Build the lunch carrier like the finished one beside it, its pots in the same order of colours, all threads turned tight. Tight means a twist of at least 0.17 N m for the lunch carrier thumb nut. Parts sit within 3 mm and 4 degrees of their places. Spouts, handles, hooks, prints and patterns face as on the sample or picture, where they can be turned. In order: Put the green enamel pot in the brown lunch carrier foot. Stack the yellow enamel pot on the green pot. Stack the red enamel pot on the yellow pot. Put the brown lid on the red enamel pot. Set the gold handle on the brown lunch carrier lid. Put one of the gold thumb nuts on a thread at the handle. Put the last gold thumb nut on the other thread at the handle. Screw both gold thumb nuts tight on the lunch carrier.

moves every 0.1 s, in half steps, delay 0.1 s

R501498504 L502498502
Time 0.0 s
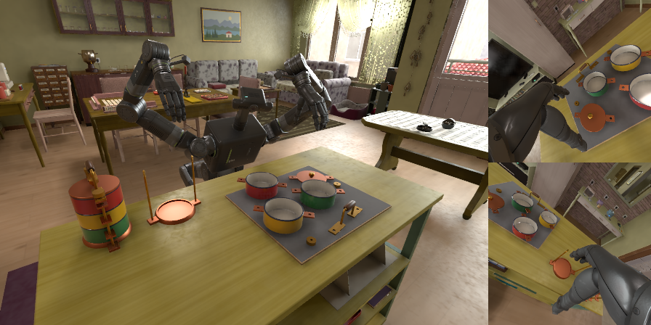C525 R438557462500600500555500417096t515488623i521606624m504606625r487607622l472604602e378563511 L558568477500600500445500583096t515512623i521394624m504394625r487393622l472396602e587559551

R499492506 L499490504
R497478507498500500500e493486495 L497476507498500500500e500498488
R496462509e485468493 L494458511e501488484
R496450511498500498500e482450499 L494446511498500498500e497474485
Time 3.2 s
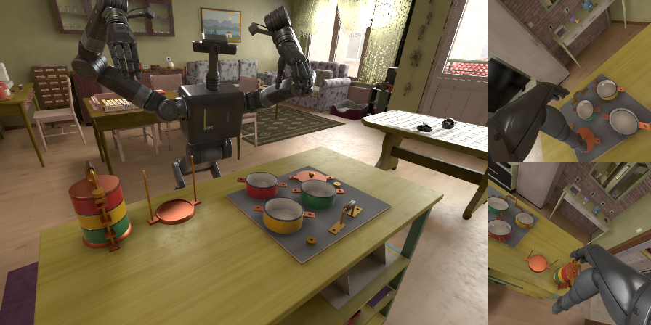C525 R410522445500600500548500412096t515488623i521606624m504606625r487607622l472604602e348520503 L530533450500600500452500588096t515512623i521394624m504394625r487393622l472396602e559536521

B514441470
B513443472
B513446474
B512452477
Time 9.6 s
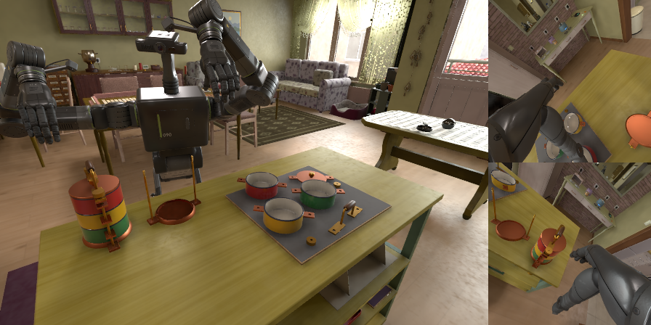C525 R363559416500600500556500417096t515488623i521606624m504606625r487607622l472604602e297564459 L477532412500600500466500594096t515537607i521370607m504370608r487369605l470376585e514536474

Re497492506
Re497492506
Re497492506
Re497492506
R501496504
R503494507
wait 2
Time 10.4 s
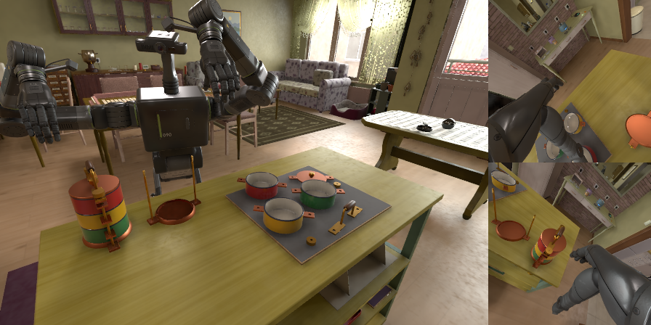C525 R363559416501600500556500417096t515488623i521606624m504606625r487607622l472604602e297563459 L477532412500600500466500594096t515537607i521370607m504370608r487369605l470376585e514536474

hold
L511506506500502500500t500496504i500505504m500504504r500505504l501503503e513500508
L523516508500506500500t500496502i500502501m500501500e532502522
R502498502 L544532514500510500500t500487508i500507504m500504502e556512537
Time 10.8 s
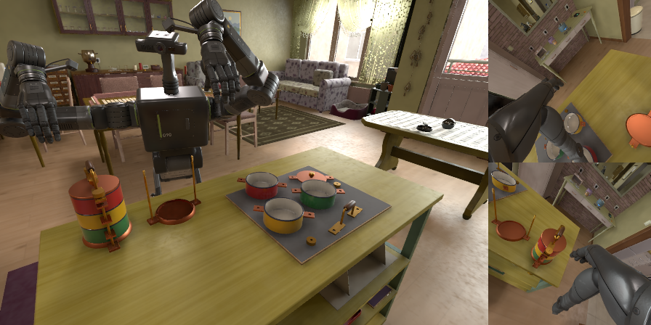C525 R363559416501600500556500417096t515488623i521606624m504606625r487607622l472604602e297563459 L478534412500600500467500594096t515535609i521373609m504372610r487372607l470379588e515536474

L560546517500514500500t500498502i500502502m500502502e572516552
R502498502500500502500 L575562522500518502500t500493504i500504503m500503502e581532558
L581568523500520502500t500504498i500498500m500500501e579554557
L585572524500522500500t500497502i500502501m500501501e573566556
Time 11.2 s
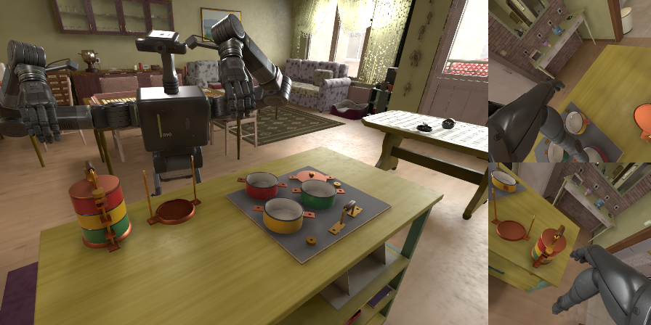C525 R363559416500600500556500417096t515488623i521606624m504606625r487607622l472604602e297563459 L491544415500600500478500597096t515527613i521377612m504375612r487374608l471381591e528540484

L583570522500522500500t500487507i500508504m500505502e563566556
L583568524500520500500t500503498i500499500m500500501e557562564
L583568526500520500500
L585572526500520500500
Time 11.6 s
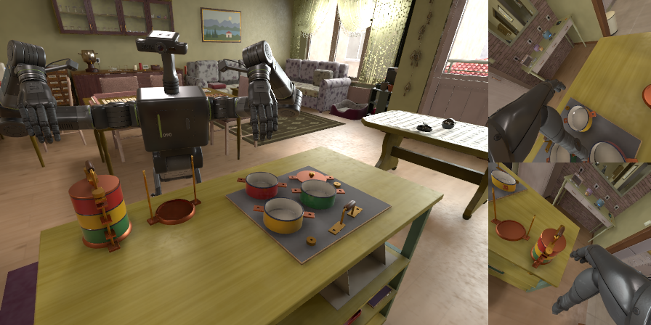C525 R363559416500600500556500417096t515488623i521606624m504606625r487607622l472604602e297563459 L508559419500600500492500600096t515525615i521378613m504376613r487374608l471381591e542553496

L585570524500522502500i500499499
L585570522500522500500
L583570522500520500500
L583572524500520500500
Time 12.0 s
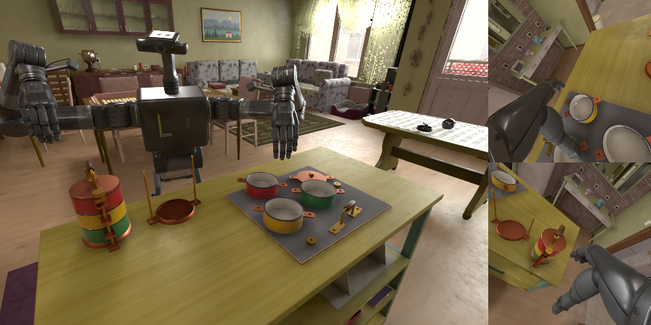C525 R363559416500600500556500417096t515488623i521606624m504606625r487607622l472604602e297563459 L525574424500600500508500600096t515531611i521375612m504374613r487374608l471381591e550564510

L583570524500520500500
L583570524500522500500
L583570524500522500500
L585570524500522500500
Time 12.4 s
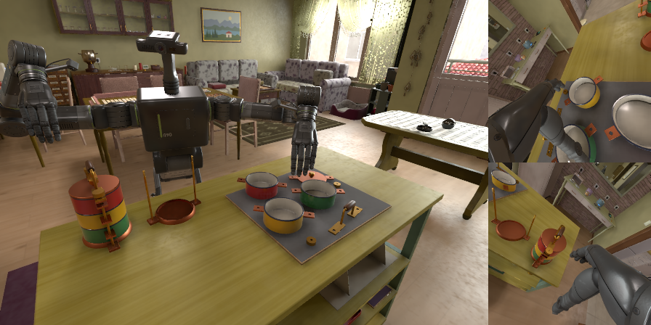C525 R363559416500600500556500417096t515488623i521606624m504606625r487607622l472604602e297563458 L543589428500600500523500597096t515531611i521375611m504374613r487374608l471381591e553572520

L581568521498520500500
L576568520498518500500
L564564518500516498500
L540554514500512498500
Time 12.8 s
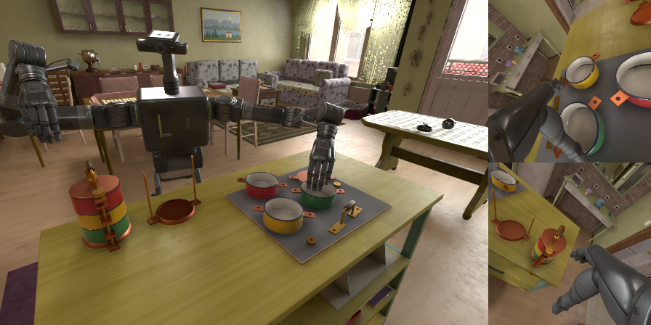C525 R363559416500600500556500417096t515488623i521606624m504606625r487607622l472604602e297563458 L559604432499600500536500593096t515531611i521375611m504374613r487374608l471381591e554577525

L519544508
L506524503
L500508502
hold
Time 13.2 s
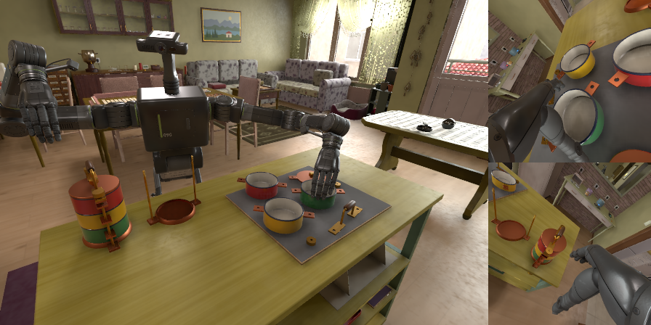C525 R363559416500600500556500417096t515488623i521606624m504606625r487607622l472604602e297563458 L563612433500600500540500592096t515531611i521375611m504374613r487374608l471381590e553580526

hold
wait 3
L498494502
hold
hold
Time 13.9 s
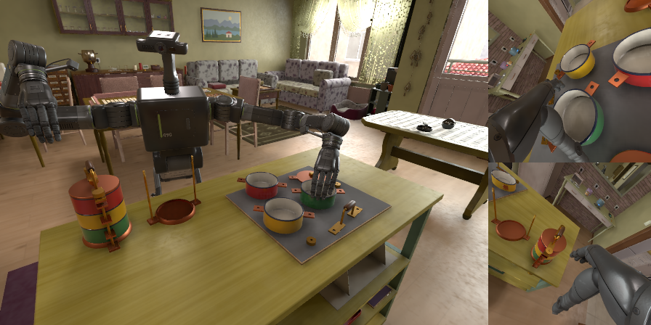C525 R363559416500600500556500417096t515488623i521606624m504606625r487607622l472604602e297563458 L563612433500600500540500592096t515531611i521375611m504374613r487374608l471381590e553580526

hold
L500508502t500498501i500503502m500504502r500502502l501504503
L498518502t500496503i500505504m500506504r500505504l501506505
L497520504r500505504l500505505
L497516504i500504504m500505504r500505504l499505504
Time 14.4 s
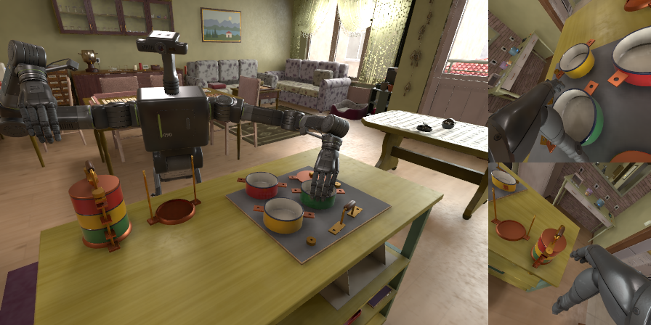C525 R363559416500600500556500417096t515488623i521606624m504606625r487607622l472604602e297563458 L563614433500600500540500592096t515530612i521378613m504378615r487376610l472386595e553580526

L500508502t500498501i500505503m500505503r500505504l499508506
Lt500498501i500506504m500505503r500505504l500505503
Lt500496503m500505504r500506504l500505503
Lt500496503i500499500m500504503r500506503l500503502
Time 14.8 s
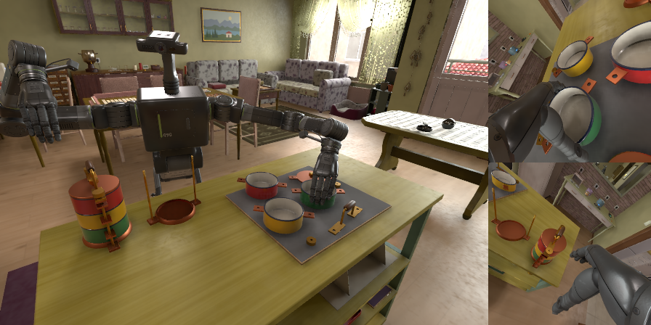C525 R363559416500600500556500417096t515488623i521606624m504606625r487607622l472604602e297563458 L563616433500600500540500592096t515526615i521383618m504384619r487383616l472394601e553581527

Li500499499m500505503r500506503
Lt500501499m500506503r500505503
Lt500500499i500503502m500501500r500504502l500498499
Lt500489504i500508504m500502500
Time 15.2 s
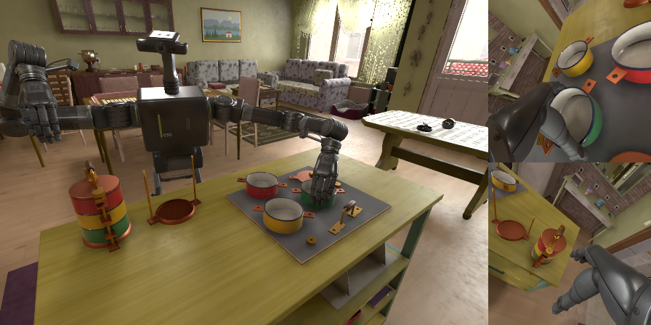C525 R363559416500600500556500417096t515488623i521606624m504606625r487607622l472604602e297563458 L563616433500600500540500592096t515523617i521383618m504389623r488390620l472397603e553581527

Lt500477507i500513505m500505500
Lt500471508i499515505m500508501
Lt500475506i499516505m500510502r500504501
Lr500506502
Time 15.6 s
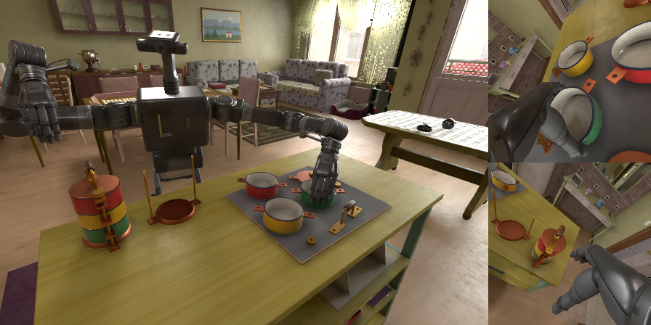C525 R363559416500600500556500417096t515488623i521606624m504606625r487607622l472604602e297563458 L563616433500600500540500592096t515517620i521385619m504388622r488391620l471395602e553581527

Lt499478505
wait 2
L498498502
L498486502
L496470501
L488442498498498500500
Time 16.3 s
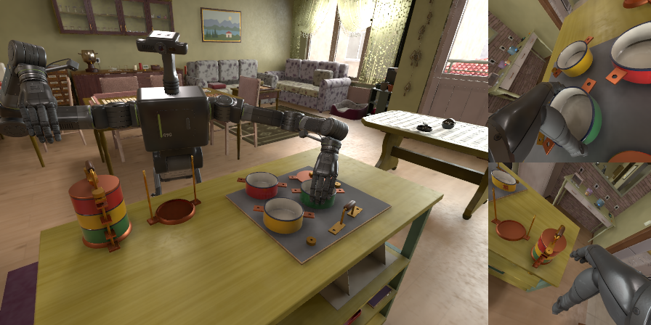C525 R363559416500600500556500417096t515488623i521606624m504606625r487607622l472604602e297563458 L563615433500600501540499592096t516517620i521386619m503388623r487391621l471395602e553581527

L474420497498496500500t497479504m501511501r501507502e503472494
R497498504 L450412495500492500500
L428416493500488500500
L408432489500484500500
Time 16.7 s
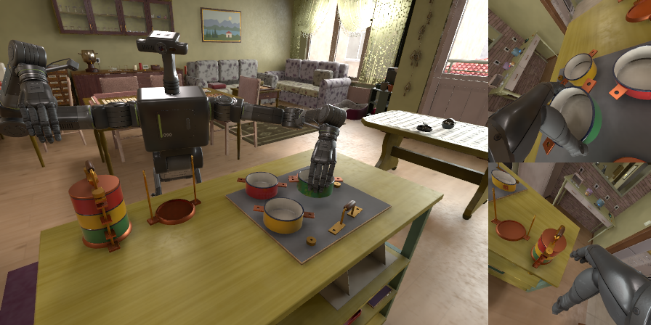C525 R363559416500600500556500417096t515488623i521606624m504606625r487607622l472604602e297563458 L557602433500600500537500593096t516517620i521386619m503388622r487391621l471395602e554576526

L399446485500482500500
L395456486500482502500t496480504m501512502
L395460486500482502500
L393458486500482502500e493482462
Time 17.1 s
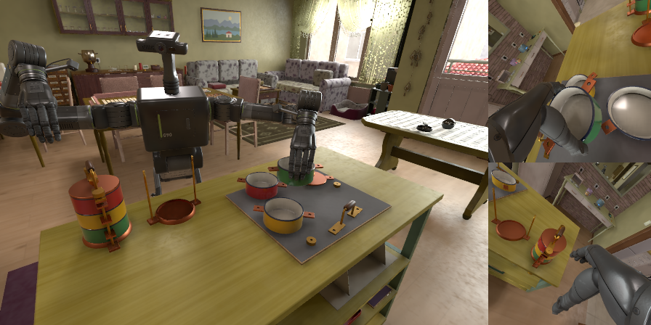C525 R363559416500600500556500417096t515488623i521606624m504606625r487607622l472604602e297563458 L538590430500600500526500597096t516517620i521385619m504387622r487391621l471395602e553574523

L393458486500482500500
L393458486500482500500t495481503i499517505
L393460486500482502500
L395458486500482502500
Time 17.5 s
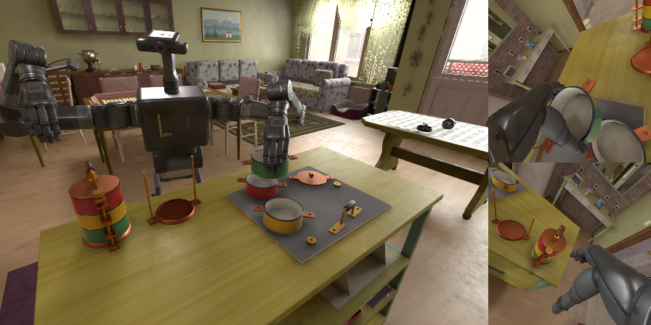C525 R363559416500600500556500417096t515488623i521606624m504606625r487607622l472604602e297563459 L516583427500600500513500599096t515517620i521386619m504388622r487391621l471395602e551570513

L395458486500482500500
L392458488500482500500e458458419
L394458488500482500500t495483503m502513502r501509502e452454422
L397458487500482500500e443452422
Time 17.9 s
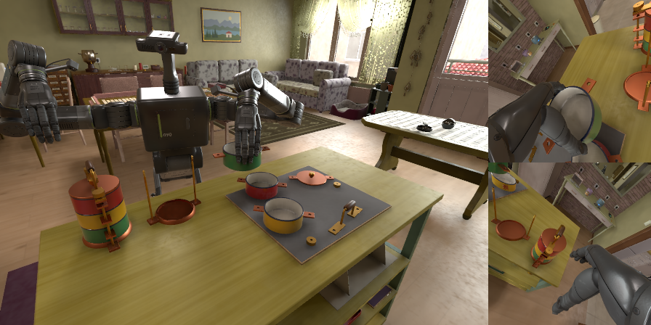C525 R363559416500600500556500417096t515488623i521606624m504606625r487607622l472604602e297563459 L494575423500600500500500600096t515516620i521386619m504387622r487391621l471395602e544563497

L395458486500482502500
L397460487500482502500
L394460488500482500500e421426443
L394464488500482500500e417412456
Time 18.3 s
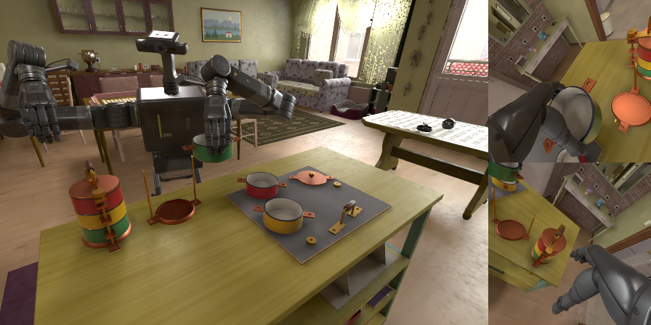C525 R363559416500600500556500417096t515488623i521606624m504606625r487607622l472604602e297563458 L472567420499600500487500599096t515516620i521386619m504387622r488391621l471395602e531553481

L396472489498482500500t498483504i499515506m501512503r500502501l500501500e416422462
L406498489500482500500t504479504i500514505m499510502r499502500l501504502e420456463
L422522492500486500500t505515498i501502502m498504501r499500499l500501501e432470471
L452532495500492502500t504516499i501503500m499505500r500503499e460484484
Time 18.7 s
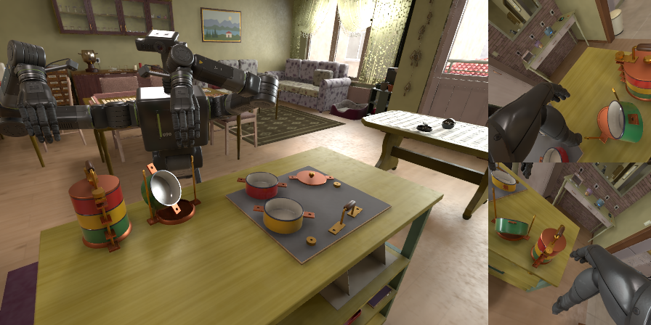C525 R363559416500600500556500417096t515488623i521606624m504606625r487607622l472604602e297563459 L451562417500600500474500597077t511496625i520404626m505402625r488398622l472397603e514538472

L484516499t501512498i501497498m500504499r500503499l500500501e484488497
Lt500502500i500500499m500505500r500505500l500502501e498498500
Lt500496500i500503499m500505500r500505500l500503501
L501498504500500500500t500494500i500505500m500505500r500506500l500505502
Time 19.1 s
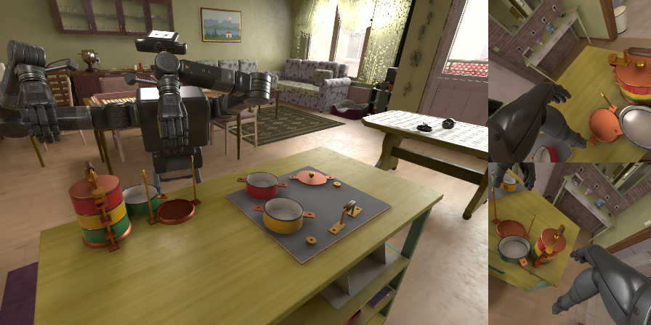C525 R363559416500600500556500417096t515488623i521606624m504606625r487607622l472604602e297563458 L444566416500600500471500596085t515508624i521406625m504409625r488403621l472398604e509536471

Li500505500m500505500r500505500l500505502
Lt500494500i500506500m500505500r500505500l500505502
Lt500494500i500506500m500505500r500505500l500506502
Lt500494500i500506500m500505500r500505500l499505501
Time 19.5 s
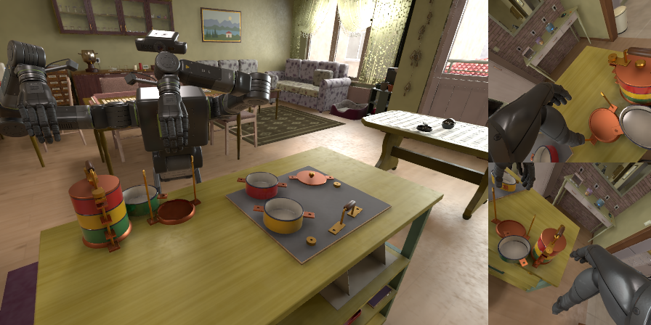C525 R363559416500600500556500417096t515488623i521606624m504606625r487607622l472604602e297563459 L444566416500600500471500596073t515501624i521413625m504415625r488410621l473409608e509536471

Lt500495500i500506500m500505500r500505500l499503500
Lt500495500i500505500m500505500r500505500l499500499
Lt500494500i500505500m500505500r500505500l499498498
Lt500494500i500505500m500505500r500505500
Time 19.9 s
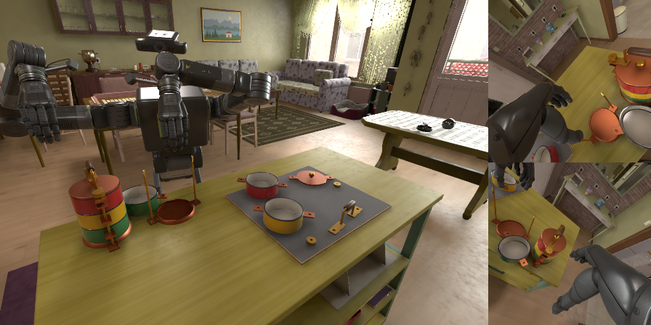C525 R363559416500600500556500417096t515488623i521606624m504606625r487607622l472604602e297563459 L444566417500600500471500596059t515494624i521420625m504421625r488416621l473417611e509536471

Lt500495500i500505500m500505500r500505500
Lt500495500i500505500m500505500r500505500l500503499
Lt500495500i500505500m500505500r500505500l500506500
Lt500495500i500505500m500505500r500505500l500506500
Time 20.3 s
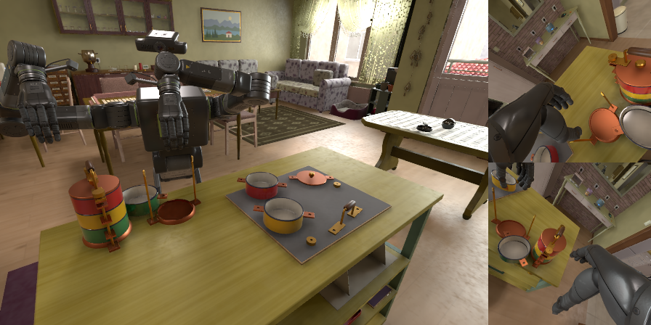C525 R363559416500600500556500417096t515488623i521606624m504606625r487607622l472604602e297563459 L444566417500600500471500596046t515488624i521426625m504428625r488422621l472416609e509536471

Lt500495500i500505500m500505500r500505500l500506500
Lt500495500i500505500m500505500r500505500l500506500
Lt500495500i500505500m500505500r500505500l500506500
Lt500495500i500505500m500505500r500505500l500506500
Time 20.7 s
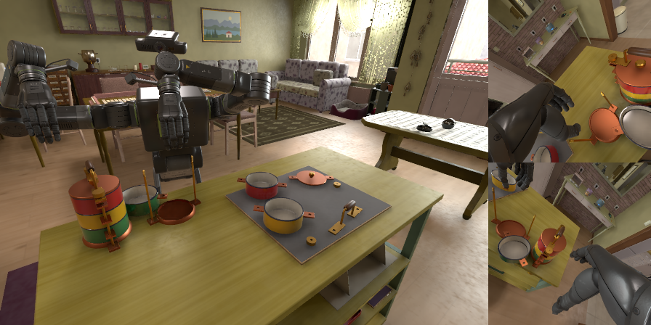C525 R363559416500600500556500417096t515488623i521606624m504606625r487607622l472604602e297563459 L444566417500600500471500596033t515482624i521433625m504434625r488429621l472425609e509536471

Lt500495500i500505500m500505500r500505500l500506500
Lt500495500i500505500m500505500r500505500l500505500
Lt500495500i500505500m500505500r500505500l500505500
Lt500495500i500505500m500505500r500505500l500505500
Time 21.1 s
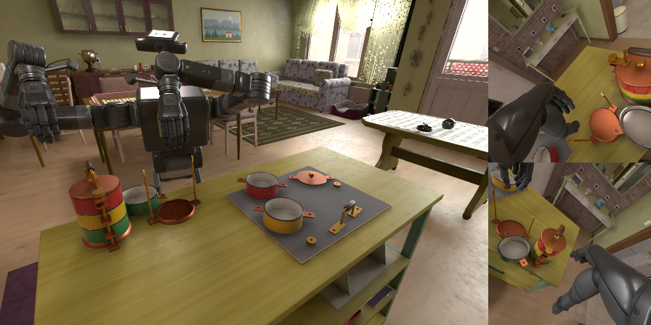C525 R363559416500600500556500417096t515488623i521606624m504606625r487607622l472604602e297563459 L444566417500600500471500596021t515476624i521439625m504440625r488435621l472432609e509536471

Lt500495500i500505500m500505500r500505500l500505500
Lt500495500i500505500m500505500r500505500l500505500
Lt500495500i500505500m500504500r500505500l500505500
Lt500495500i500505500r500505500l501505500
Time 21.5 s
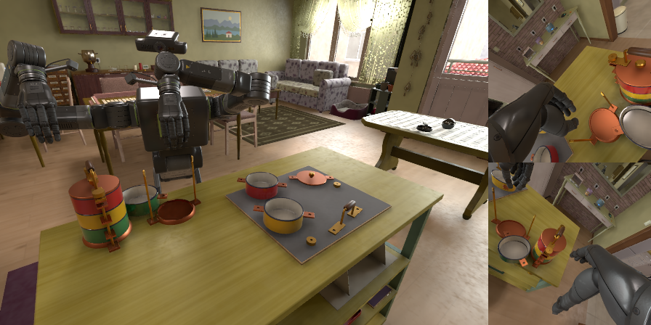C525 R363559416500600500556500417096t515488623i521606624m504606625r487607622l472604602e297563459 L444566417500600500471500596009t515470624i521445626m504447626r488441622l472438609e509536471

Lt500495500r500505500l501505500
L499498504t500499500i500493500m500492500r500495500l500497500
L489500504t500506500i500491499m500487500r500488500l499490500e492494499
L477502506t500513500i500481500m500486500r500483500l500486500e480482498
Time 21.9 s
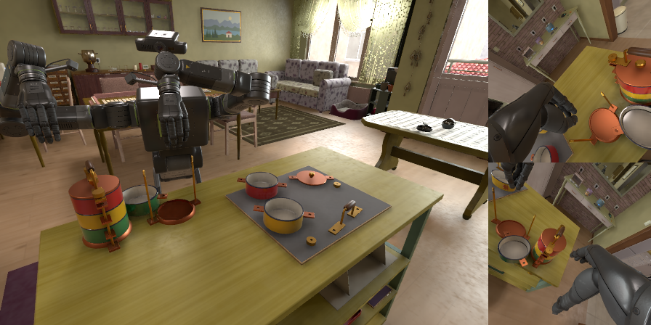C525 R363559416500600500556500417096t515488623i521606624m504606625r487607622l472604602e297563459 L444566417500600500471500596002t515465624i521448626m504447625r488446622l473443609e509536471

L466504508t500516500i500481500m500483500r500483500l500483500e472474499
L460506509t500518500i500479500m500481500r500488500l500483500e469482494
L458506508t500518500i500481500m500480500r500483500l500482500
L458506508t500518500i500482500m500481500r500483500l501486499
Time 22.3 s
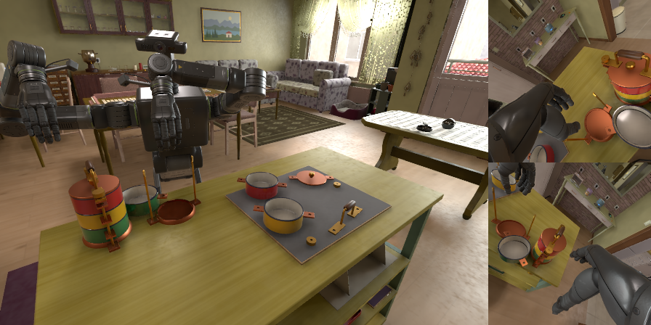C525 R363559416500600500556500417096t515488623i521606624m504606625r487607622l472604602e297563459 L438568418500600500471500596041t515481625i521425626m504426625r488425622l472422609e504532470

L460506509500498500500t500518500i500483500m500482500r500480500l501488497
L459508511t500517499i500483499m500483500r500485500l501489495
L457508510t500517496i500484496m500483498r500482498l499485492
L458506508t500518493i500484493m500483494r500484495l499483490e459494490
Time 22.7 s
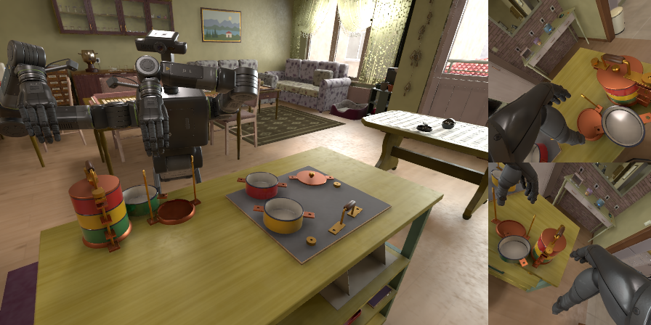C525 R363559416500600500556500417096t515488623i521606624m504606625r487607622l472604602e297563459 L429570419500600500470500595089t515505625i521401626m504401626r488402622l473404607e497532467

L460508509t500516492i500485492m500484491r500484492l499482487e462482499
L460510509t498516490i500486491m500485490r500486491l498483486e461476503
L462514509t497510493i500486490m500489492e460472507
L464518508t500506495i500492493r500492495e460474507
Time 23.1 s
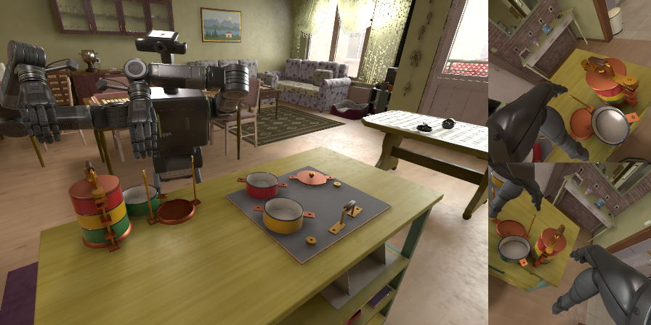C525 R363559416500600500556500417096t515488623i521606624m504606625r487607622l472604602e297563458 L420572420500600500470500595096t515526616i521383619m504381617r487382614l472385594e489529467

L468526506i500495495r500496497e465490500
L473530505
L479536506
L485538505
